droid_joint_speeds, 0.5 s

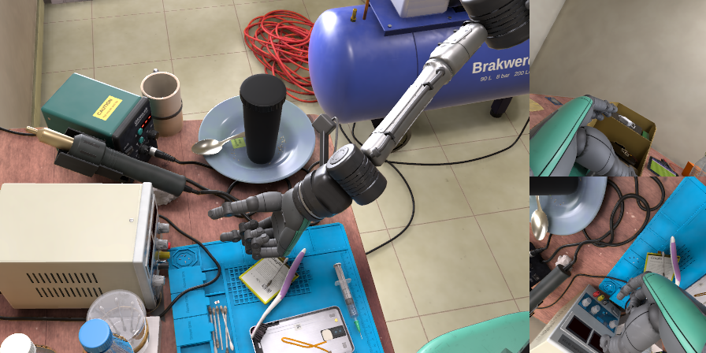R joints -23 46 6 101 6 -53 -120, 392 -564 113, 74 -65 -19, -19 7 -98, 39, tips 15 9 124, 15 84 125, 6 43 74, -10 40 66, -21 39 60. L joints 6 26 -37 92 35 15 54, 502 22 209, 42 -89 -19, -86 -32 -41, 96, tips 15 12 123, 21 -106 124, 4 -106 125, -13 -107 122, -28 -104 102. Torso joints 373. Camera 700 -223 855, -45 -39 -80, -68 73 3

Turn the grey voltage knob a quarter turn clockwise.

done
